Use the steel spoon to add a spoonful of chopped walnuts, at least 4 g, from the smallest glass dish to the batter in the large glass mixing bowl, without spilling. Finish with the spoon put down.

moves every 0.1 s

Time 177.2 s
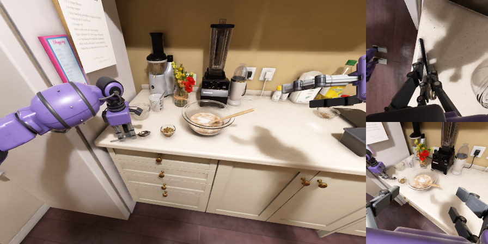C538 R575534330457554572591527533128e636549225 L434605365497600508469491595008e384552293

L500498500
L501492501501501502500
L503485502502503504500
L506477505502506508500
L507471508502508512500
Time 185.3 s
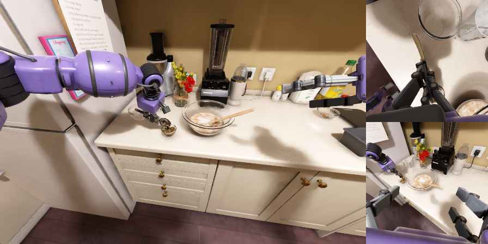C538 R575534330457554572591527533128e636549225 L462591379481593532543478588000e406517311

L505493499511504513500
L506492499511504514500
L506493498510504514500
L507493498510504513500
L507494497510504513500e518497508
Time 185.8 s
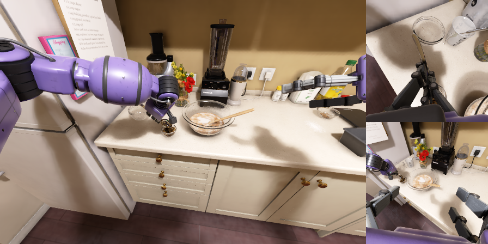C538 R575534330458554572591527533128e636549225 L465587378462576553556473579000e413515314

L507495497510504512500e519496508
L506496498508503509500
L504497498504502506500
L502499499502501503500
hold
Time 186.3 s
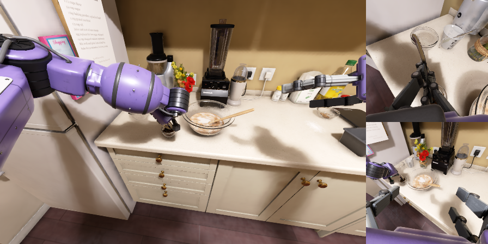C538 R575534330458554573591527533128e636549225 L468586377456565562563473573000e420514317

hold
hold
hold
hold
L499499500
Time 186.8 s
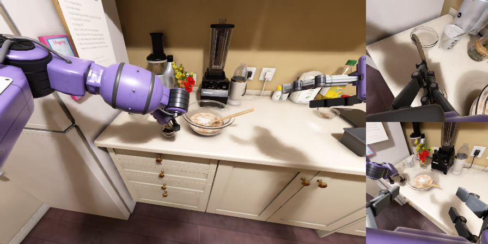C538 R575534330458554573591527533128e636549225 L468586377456565562563473573000e420514317

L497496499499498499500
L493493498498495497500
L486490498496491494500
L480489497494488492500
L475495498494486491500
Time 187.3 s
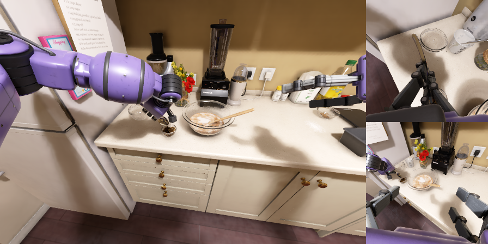C538 R575534330457554573590527533128e636549225 L460581376454573550548473584000e415512314

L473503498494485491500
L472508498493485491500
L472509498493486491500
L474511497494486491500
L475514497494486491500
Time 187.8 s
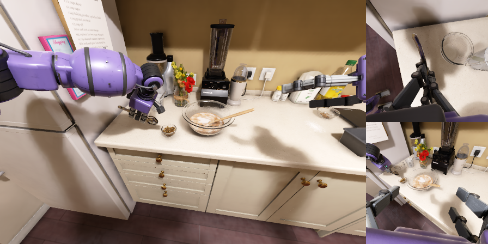C538 R575534330457554573590527533128e636549225 L445586375457586527517479596000e406514310

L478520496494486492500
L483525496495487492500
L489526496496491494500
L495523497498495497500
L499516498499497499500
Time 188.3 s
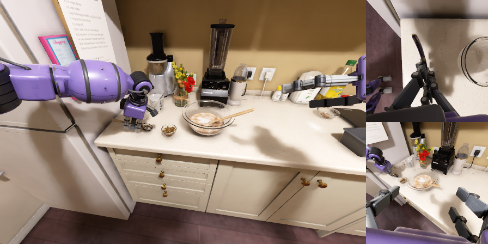C538 R575534330458554572591527533128e636549225 L438599373463592512498486599000e402520309

L500510499499499499520e501502501
L500505500e501497500
Le500499500
hold
hold
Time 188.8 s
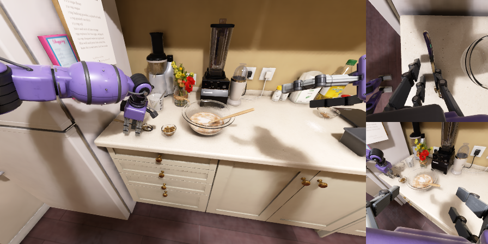C538 R575533330457554573590527533128e636549225 L438600373464593512497487599026e402520309

hold
hold
hold
L500500500501500502500
L500499499501500503497
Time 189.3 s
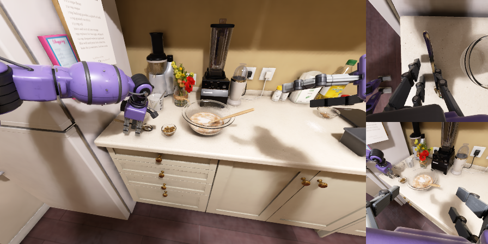C538 R575533330458554573591527533128e636549225 L438600373463592512497486599026e403520309

L501499499501501504500
L501499499501501505500
L501499498501501505500
L501499498501501505495
L501499498501500506500
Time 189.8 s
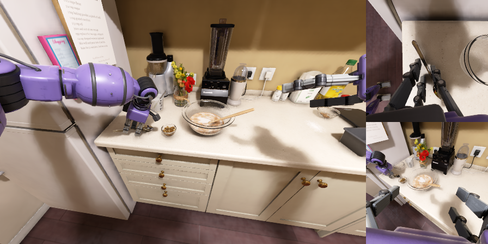C538 R575534330457554572591527533128e636549225 L439600372455588515500484599021e405520311

L501498498501500506497
L501499498500501504500
L501499499500501503500
hold
L500500500
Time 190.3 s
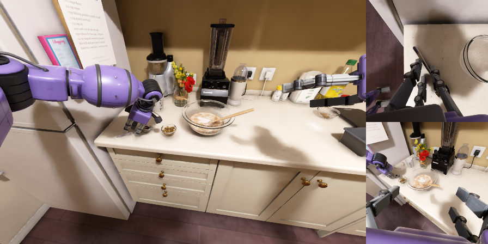C538 R575533330458554573591527533128e636549225 L439599371449585516502483599018e408520312

hold
L500500500500500500503
L500500500500499500510
L499500500501499498500
L499500500501498496500
L498500500501496492500
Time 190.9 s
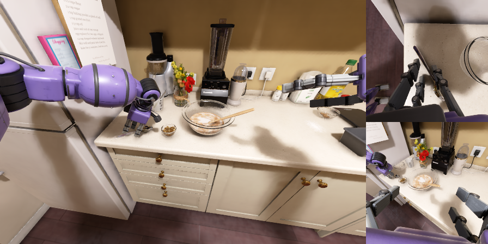C538 R575533330457554573590527533128e636549225 L439599371453587515499482598028e406520311

L497500501501494489500
L496500501501493487500
L496500501501493486500
L496500501502493485500
L496500501502492485500
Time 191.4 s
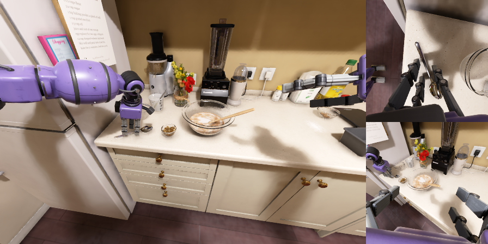C538 R575533330457554572590527533128e636549225 L437599372475596513481482596028e397520305

L496501501501492486500
L497503503502493486500
L498506504502494488500
L498508503501496491500
L499509502500498495500
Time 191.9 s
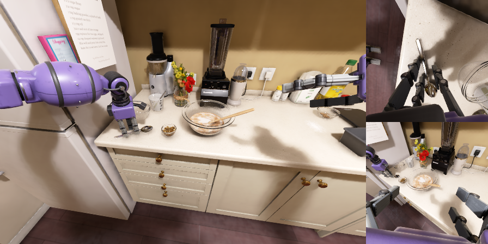C538 R575533330457554572590527533128e636549225 L435602373495599513466486593028e390522299

L499508501
hold
hold
hold
L500502500500500500472
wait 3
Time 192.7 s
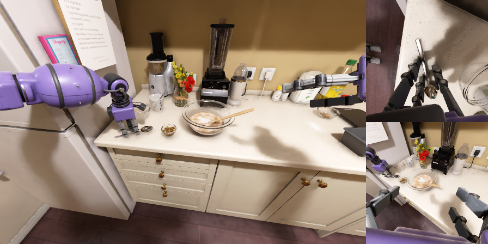C538 R575533330458554573591527533128e636549225 L435603373495599513466487593028e390523300

hold
hold
hold
hold
L500495501501500501500
